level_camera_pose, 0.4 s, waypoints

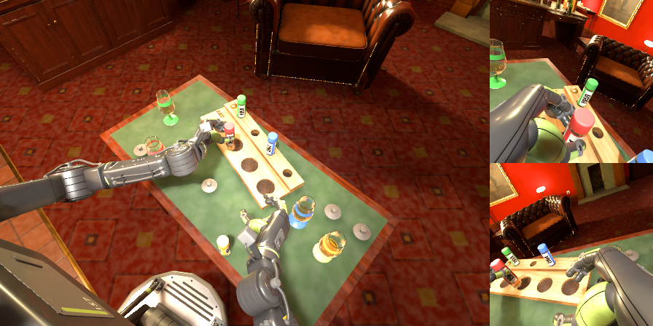R 37 600 249, -42 56 72, 86 0 51, 54, tips 15 13 124, 23 81 125, 6 81 125, -10 40 66, -21 39 60. L -44 639 512, 73 58 36, 44 0 -90, 24, tips 15 -27 124, 23 -67 125, 6 -66 125, -10 -42 56, -22 -42 51. Base. Camera 1578, 1 85 53, 100 -1 0
R509650312458556572586500551054t500500500i500500500m500500500r500500500l500500500 L489660378573558536544500410024t500500500i500500500m500500500r500500500l500500500 B500500500

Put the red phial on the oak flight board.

R502659291444557560573500568054t500499500 L505660394574559533540501409010t501483495i499507498m499510496 B500499500
